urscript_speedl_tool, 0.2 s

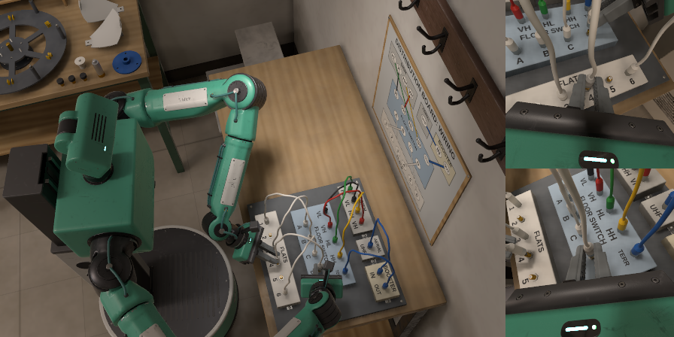R 67 1475 501, 2 66 75, 100 1 -4, 13. L -65 1470 538, 72 65 -22, -29 0 -96, 13. Base. Camera 1542, -7 87 49, 100 9 0

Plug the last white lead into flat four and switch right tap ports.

speedl(in_tool([-0.006, -0.003, 0.005, 0.00, 0.00, 0.00]), a=5) # right
rq_move(255) # right
speedl(in_tool([-0.005, 0.003, 0.002, 0.00, 0.00, 0.00]), a=5) # left
rq_move(255) # left
set_base([0.000, 0.000, 0.00])
